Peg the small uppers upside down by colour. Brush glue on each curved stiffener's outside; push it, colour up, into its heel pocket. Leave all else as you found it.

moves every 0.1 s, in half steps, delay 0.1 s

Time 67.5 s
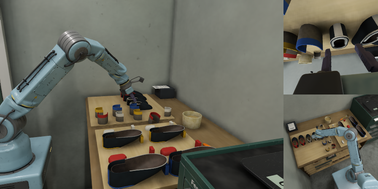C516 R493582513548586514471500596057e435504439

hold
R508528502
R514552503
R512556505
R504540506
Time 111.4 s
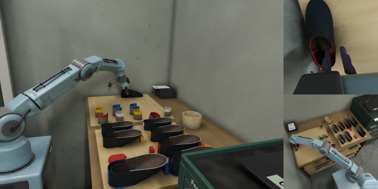C516 R477589577530594518529509405022e423535496

hold
hold
hold
hold
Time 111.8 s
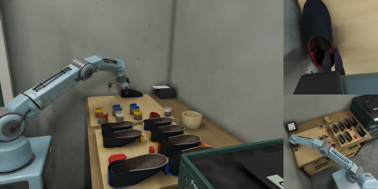C516 R477589577530594518529509405008e423535496

R500500500500500500497
hold
hold
hold
hold
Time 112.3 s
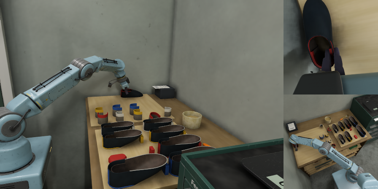C516 R477589577530594518529509405007e423535496

R498492494
R495486488
R489486472
R484492459
